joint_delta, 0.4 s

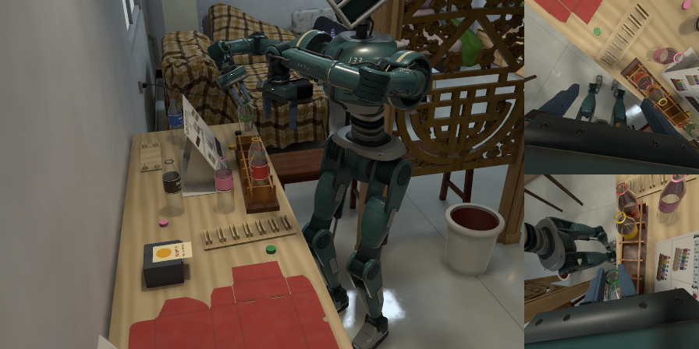R joints -10 87 19 119 -57 92 -39, 307 -312 325, -15 51 -85, 92 -25 -31, 23. L joints 105 19 -86 97 105 -97 79, 413 25 380, 0 0 -100, 0 -100 0, 110. Torso joints 471. Base. Camera 1314 1128 971, -52 -70 -48, -79 62 -4

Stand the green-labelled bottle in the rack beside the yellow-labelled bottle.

R502434478472619431297494 B500500500
